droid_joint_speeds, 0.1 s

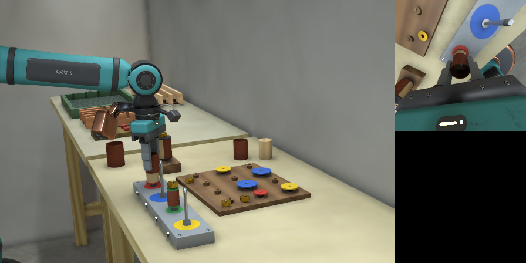R joints 2 -17 117 0 80 -150, 476 -13 90, 1 0 -100, -53 -85 0, 35. Camera 338 -1430 517, 18 95 -24, 98 -19 -5

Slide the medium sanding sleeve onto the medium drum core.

[0.00, 0.01, 0.00, 0.00, -0.01, 0.00, 0.71]
